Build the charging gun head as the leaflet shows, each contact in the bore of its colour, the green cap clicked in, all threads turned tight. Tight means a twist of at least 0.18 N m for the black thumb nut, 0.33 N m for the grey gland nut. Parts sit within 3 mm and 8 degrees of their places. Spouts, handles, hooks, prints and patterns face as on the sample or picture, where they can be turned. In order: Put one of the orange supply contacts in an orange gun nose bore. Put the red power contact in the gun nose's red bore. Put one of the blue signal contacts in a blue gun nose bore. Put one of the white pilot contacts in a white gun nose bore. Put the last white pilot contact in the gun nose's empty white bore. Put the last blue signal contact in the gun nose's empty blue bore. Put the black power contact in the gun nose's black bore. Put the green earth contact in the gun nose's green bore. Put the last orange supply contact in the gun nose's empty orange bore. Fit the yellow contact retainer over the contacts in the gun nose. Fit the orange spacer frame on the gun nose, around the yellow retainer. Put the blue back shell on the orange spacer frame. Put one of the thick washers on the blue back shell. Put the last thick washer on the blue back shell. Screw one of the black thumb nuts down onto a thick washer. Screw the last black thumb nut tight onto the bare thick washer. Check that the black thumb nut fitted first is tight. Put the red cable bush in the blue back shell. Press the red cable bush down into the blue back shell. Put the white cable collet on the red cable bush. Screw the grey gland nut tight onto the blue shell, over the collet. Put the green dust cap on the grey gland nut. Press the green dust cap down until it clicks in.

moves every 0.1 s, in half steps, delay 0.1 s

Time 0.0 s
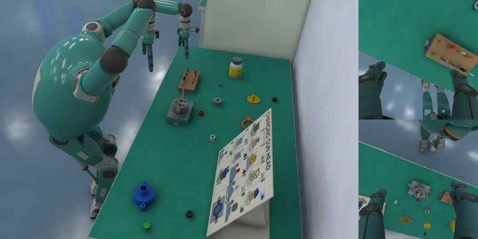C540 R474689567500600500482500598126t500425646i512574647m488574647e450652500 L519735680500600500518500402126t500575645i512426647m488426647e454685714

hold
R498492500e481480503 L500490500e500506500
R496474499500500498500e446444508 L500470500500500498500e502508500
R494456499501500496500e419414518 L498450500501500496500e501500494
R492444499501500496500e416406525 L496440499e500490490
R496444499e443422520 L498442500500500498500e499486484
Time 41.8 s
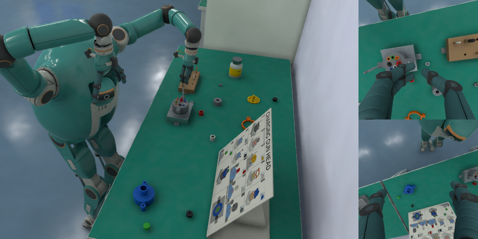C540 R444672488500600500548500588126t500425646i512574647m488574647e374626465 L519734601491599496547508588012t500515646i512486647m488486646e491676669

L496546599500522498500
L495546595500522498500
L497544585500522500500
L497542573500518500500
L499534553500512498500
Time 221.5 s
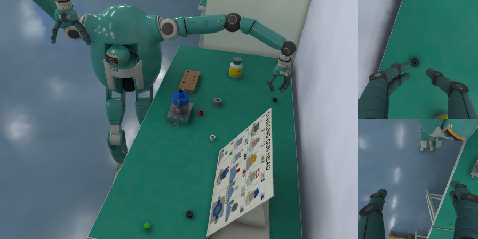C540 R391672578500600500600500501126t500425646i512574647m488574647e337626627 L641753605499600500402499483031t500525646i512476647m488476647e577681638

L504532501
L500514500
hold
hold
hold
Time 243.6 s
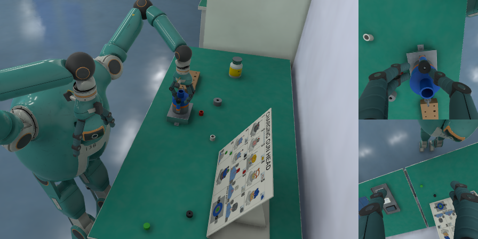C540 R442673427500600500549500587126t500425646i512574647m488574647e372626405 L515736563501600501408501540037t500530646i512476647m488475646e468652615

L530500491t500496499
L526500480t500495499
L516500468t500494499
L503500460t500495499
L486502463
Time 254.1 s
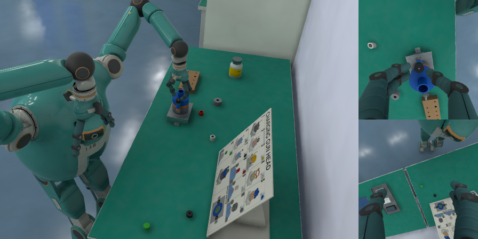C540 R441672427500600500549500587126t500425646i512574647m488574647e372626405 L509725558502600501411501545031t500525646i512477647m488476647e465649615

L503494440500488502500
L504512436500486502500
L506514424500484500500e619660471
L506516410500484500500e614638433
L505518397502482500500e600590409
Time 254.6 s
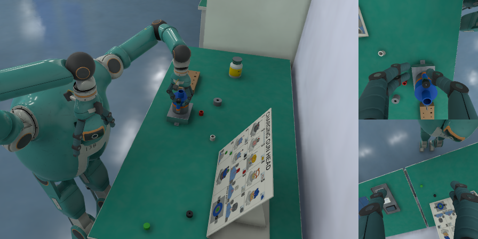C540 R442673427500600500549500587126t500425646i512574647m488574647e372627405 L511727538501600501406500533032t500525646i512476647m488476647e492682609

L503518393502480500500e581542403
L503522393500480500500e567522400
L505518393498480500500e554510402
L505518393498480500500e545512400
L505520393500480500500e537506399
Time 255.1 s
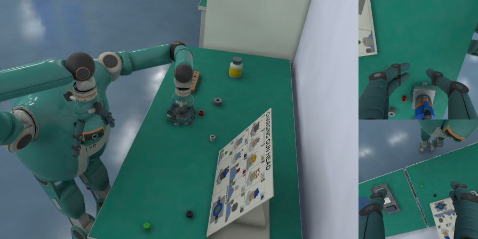C540 R442672427500600500549500587126t500425646i512574647m488574647e372626405 L512732509500600501401500514032t500525646i512476647m488476647e509690581

L505520395500480500500e529502399
L505520393498480498500e520506400
L505520393498480500500
L505520395498480500500
L505520395498480500500
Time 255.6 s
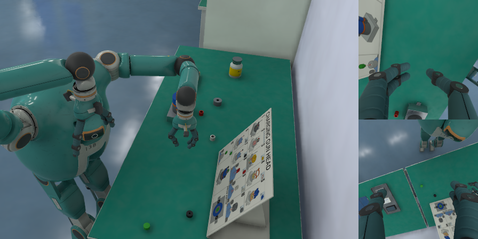C540 R442672427500600500549500587126t500425646i512574647m488574647e372626405 L513737481500600501400500495032t500525646i512476647m488476647e514692553

L505518393498480500500
L505520393498480500500
L507522396498480498500
L507526396498480498500
L505528395498480500500
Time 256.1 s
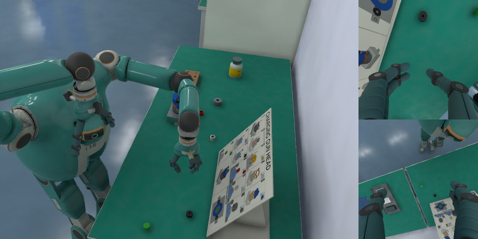C540 R442672427500600500549500587126t500425646i512574647m488574647e372626405 L515743452500600501403500476032t500525646i512476647m488476647e509695525

L505532395498480500500
L507536398498482498500
L506540410498482498500
L505544428498484500500
L503542450498490500500
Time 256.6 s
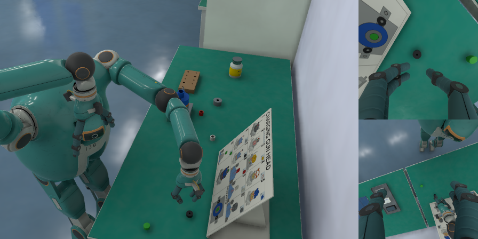C540 R441672427500600500549500587126t500425646i512574647m488574647e372626405 L516753427499600501408499460032t500525646i512476647m488476647e492695497

L503536472498496498500
L504526489
L503514496
L500504498
hold
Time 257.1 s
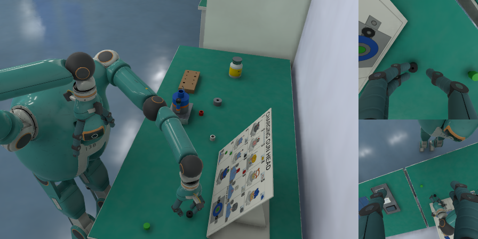C540 R442672427500600500549500587126t500425646i512574647m488574647e372626405 L517759423500600500409500458032t500525646i512476647m488476647e485697491

hold
hold
hold
L505506507
L510512512500498500500
L512524512
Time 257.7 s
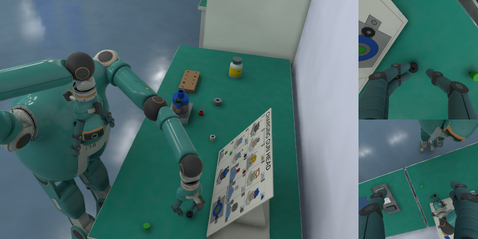C540 R441673427500600500549500587126t500425646i512574647m488574647e372626405 L517760424500600500409500458032t500525646i512476647m488476647e486698492

L509530508
L503528505
L502518502
L500508500
hold
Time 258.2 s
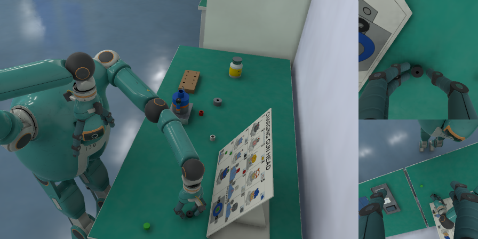C540 R442672427500600500549500587126t500425646i512574647m488574647e372626405 L519766426500600500409500458032t500525646i512476647m488476647e486701493

L500500500
hold
Lt500495500i500505500m500505500
Lt500494500
Lt500494500i500505500m500505500
Lt500494500i500505500m500505500
Lt500494500i500505500m500505500
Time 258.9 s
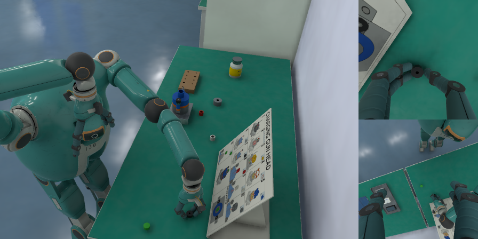C540 R442672427500600500549500587126t500425646i512574647m488574647e372626405 L519766426500600500409500458020t500518646i512481647m488481647e486701493

Lt500494500i500505500m500505500
Lt500498499i500502499m500501499
Lt500494497i500504498m500504498
Lt500491495i500507497m500506497
Lt500489495i500509497m500508497
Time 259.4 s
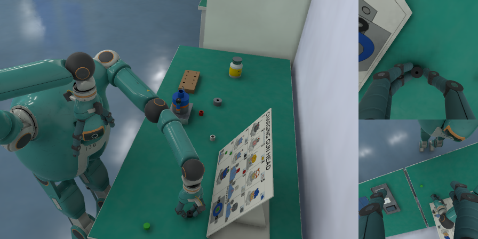C540 R442673427500600500549500587126t500425646i512574647m488574647e372626405 L519766426500600500409500458017t500516646i512482647m488483646e486701493

Lt500490496
Lm500507498
Lt500492497i500508497m500506498
Lt500494498i500507498m500505499
hold
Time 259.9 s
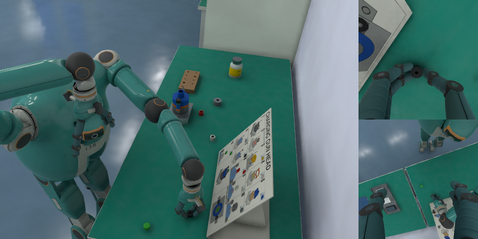C540 R442672427500600500549500587126t500425646i512574647m488574647e372626405 L519766426500600500409500458016t500516645i512482647m488483646e486701493

L500498500
L500484500
L500466500
L500436502500498500500
L501414508500496502500
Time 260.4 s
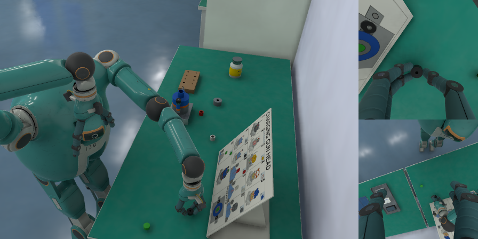C540 R442673427500600500549500587126t500425646i512574647m488574647e372626405 L519758426500600500410500457016t500516645i512482647m488483647e488698494

L501422531500494502500
L498446555502494500500
L500462575502494500500t500492497e567496588
L500468591500492500500t500491497i500508497m500506498e566498604
L497474605500492500500t500490496i500509497m500507497
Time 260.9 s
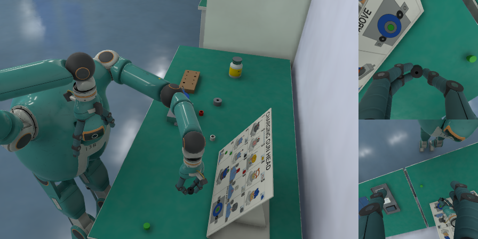C540 R442673427500600500549500587126t500425646i512574647m488574647e372626405 L519743441501600500412501452016t500516645i512482647m488483647e504694514

L496478611502492502500
L498478611502492502500
L498478609502492502500e529490609
L498478609502494502500e521470609
L496476609502494500500e510470610
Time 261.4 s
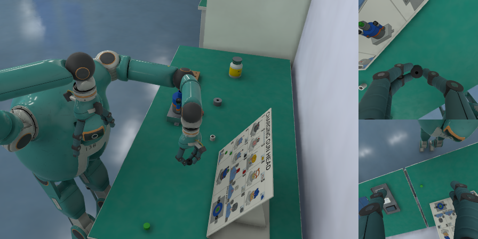C540 R442673427500600500549500587126t500425646i512574647m488574647e372626405 L518737471501600500416501446016t500516645i512482647m488483646e514693544

L496474609500492500500e503478608
L496480609502492502500
L498480609502492502500
L498478609500492500500
L498480609500492500500
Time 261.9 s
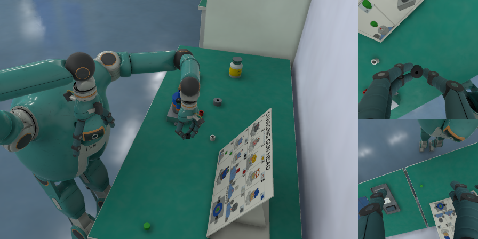C540 R442672427500600500549500587126t500425646i512574647m488574647e372626405 L517731501501600500420501440016t500516645i512482647m488483646e512687574

L498480609502492502500t500494498i500507498m500504499
L498482609502492502500
L499484608502492500500
L498484609500492500500
L498484611500492500500
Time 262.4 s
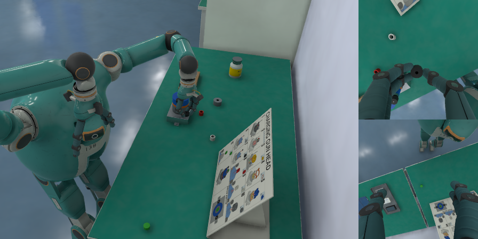C540 R442673427500600500549500587126t500425646i512574647m488574647e372626405 L517726531501600500425501434016t500516645i512482647m488483646e497677602

L498486611502492500500
L498488609502492500500
L498490609500492500500
L498490611500492500500e392426535
L498490611500492500500
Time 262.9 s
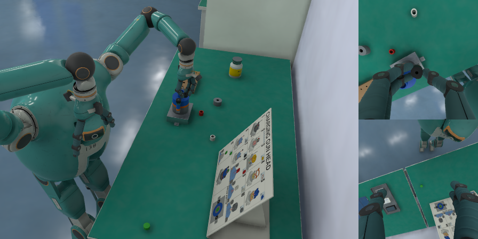C540 R441672427500600500549500587126t500425646i512574647m488574647e372626405 L516723561501600500430501428016t500516645i512482647m488483646e469658618

L498492611500492500500
L499502606502494500500
L500518587502494500500
L499530561500494500500
L499534530
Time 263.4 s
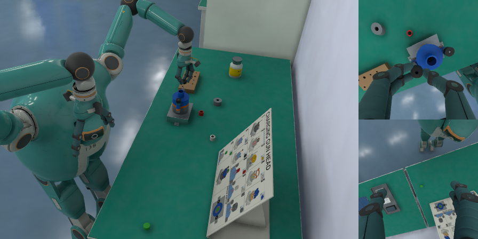C540 R441673427500600500549500587126t500425646i512574647m488574647e372626405 L515726586501600500435501424016t500516645i512482647m488483646e452649620

L499528508
L500514500
hold
L500500500
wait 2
L500502500
L498504500
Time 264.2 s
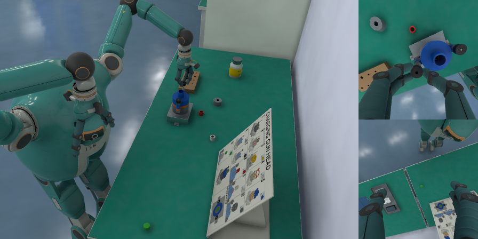C540 R442672427500600500549500587126t500425646i512574647m488574647e372626405 L515729587501600500435501424016t500516645i512482647m488483646e452649620

L498506500
L498510502
L498512502
L500508500
L500504500
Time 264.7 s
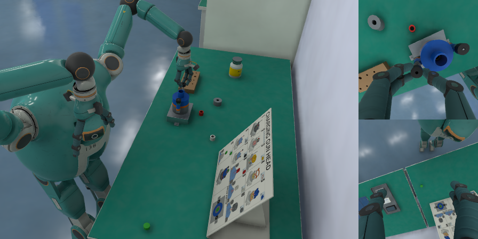C540 R442672427500600500549500587126t500425646i512574647m488574647e372626405 L515732587501600500435501424016t500516645i512482647m488483646e452649620

L500504500
L500504500
L500504500
L500506500
L500508500
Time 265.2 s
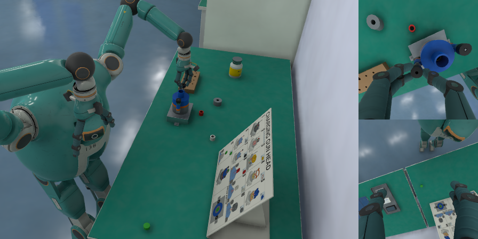C540 R442672427500600500549500587126t500425646i512574647m488574647e372626405 L515733587501600500435501424016t500516645i512482647m488483646e453649620

L500508500
L500508500
L500508500
L500506500
L500504500
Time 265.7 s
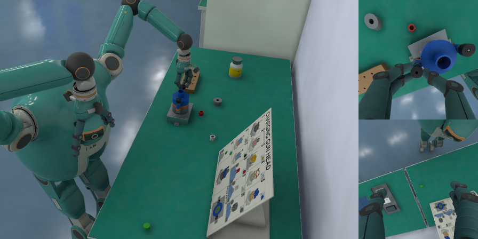C540 R442672427500600500549500587126t500425646i512574647m488574647e372626405 L515735587501600500435501424016t500516645i512482647m488483646e454649620

L500502500t500492497i500508497
L500504500
Lm500505499
L500504500m500506498
L500500500t500491496i500509497m500507498
hold
hold
Lt500491497m500506498
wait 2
L500500500502514500500t500483493i500515495m500512496
L500500500502532500500t500473485i500523490m500521491
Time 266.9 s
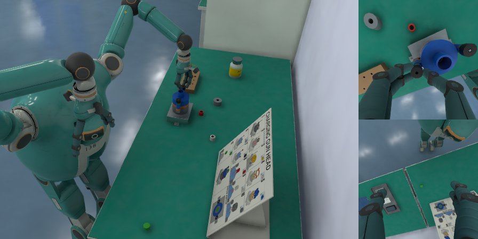C540 R441672427500600500549500587126t500425646i512574647m488574647e372626405 L515735587501600501432501427015t500516645i512482646m488484646e454649620

L500500502500562500500t500469482i500526488m500524489
L500500502500590500500
L500500502500604500500i500526488
L500500502500600500500t500477488i500520492m500517493
L502500500500564500500t500492497i500507498m500506498
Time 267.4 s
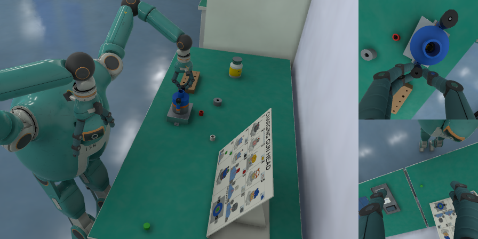C540 R442672427500600500549500587126t500425646i512574647m488574647e372626405 L515735588501600501400501495013t500515645i512484646m488485646e453650621

L500500500500524500500t500501500i500499500m500499500
Lt500502500i500498500m500498500
L500500500t500503500i500497500m500497500
Lt500503500i500496500m500496500
Lt500508500i500493500m500493500
